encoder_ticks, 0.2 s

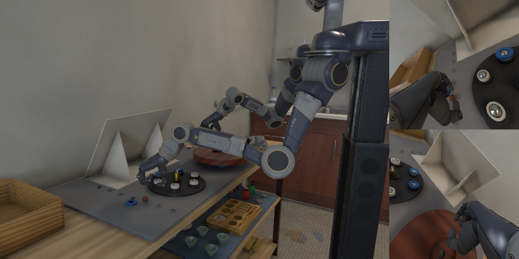R joints 49 41 -78 109 19 -85 40, 489 -152 138, -1 -1 -100, 100 2 -1, 10, tips 18 29 106, 18 65 108, 6 43 74, -10 40 66, -22 39 60. L joints 35 36 -44 72 19 -62 8, 613 261 56, 0 0 -100, -100 -2 0, 16, tips 17 -25 107, 17 -68 108, 6 -44 74, -10 -40 66, -22 -39 60. Torso joints 651. Base. Camera 269 1132 455, 22 -96 -20, -97 -22 1
2610,2517,1159,3289,2269,1086,2502,10,18,29,106,18,65,108,6,43,74,-10,40,66,-22,39,60,2450,2457,1549,2870,2266,1340,2143,16,17,-25,107,17,-68,108,6,-44,74,-10,-40,66,-22,-39,60,651,0,0,2048

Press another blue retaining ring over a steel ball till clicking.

2609,2517,1159,3288,2269,1086,2502,10,18,30,106,18,65,108,6,43,73,-10,41,66,-21,39,59,2446,2483,1556,2828,2301,1358,2105,20,17,-22,107,16,-72,108,6,-44,74,-10,-40,66,-21,-39,59,651,0,0,2048
